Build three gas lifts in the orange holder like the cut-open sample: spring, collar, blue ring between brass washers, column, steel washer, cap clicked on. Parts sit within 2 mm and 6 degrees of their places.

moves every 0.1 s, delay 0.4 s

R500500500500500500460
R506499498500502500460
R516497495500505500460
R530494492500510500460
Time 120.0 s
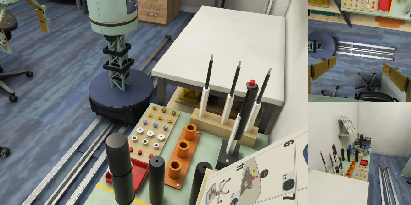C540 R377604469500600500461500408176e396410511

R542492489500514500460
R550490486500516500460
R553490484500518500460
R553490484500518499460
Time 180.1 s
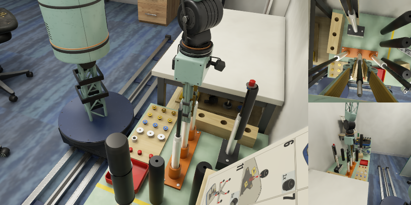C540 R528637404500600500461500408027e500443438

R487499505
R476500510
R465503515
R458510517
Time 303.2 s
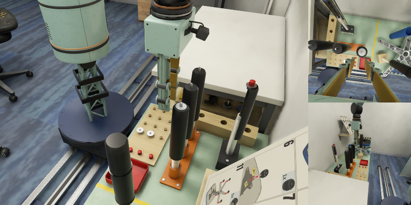C540 R505607389501600499461500408042e475420439

R495548530
R496548529
R495547530
R495547529
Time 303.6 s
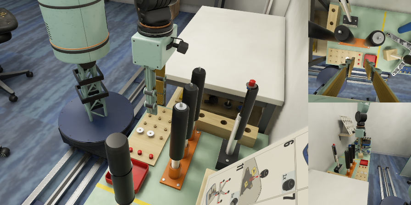C540 R499629403500600500461500408042e480429434

R495547529
R496549528
R495549528500501500500
R495549525
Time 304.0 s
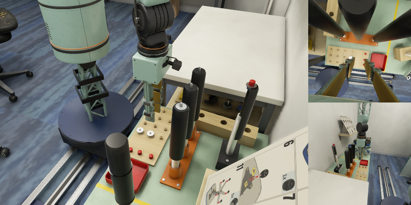C540 R497649416500600500461500408042e489445428

R497548519
R498541513
R499529507
R499516503
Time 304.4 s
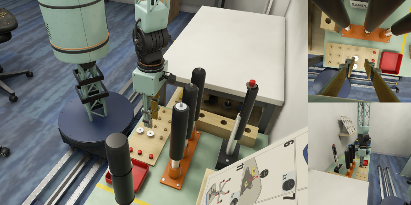C540 R496667426500600500460500408042e498465423

R500507501
hold
hold
hold
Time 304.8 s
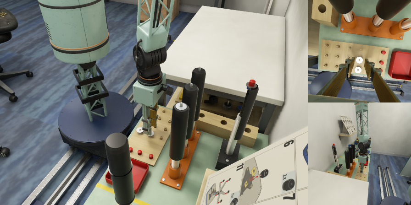C540 R495681429500600500460500408042e502479420

R500505500
R500511500500499500500
R500514500
R500512500
R500507500
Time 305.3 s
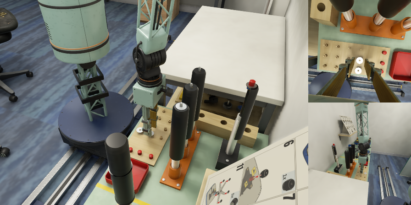C540 R495681429500600500460500408042e502480420

hold
hold
R500500500500500500482
hold
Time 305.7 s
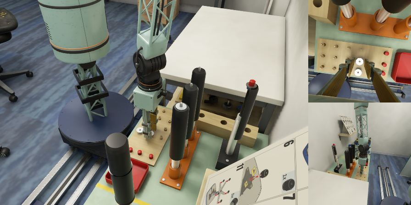C540 R495687429500600500461500408042e503485419

hold
hold
R500498500
R500490500500500500491
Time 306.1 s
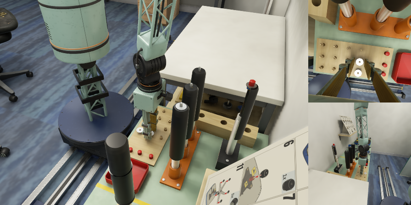C540 R495687429500600500461500408037e503485419

R500480500
R502467497
R504457495
R505450493
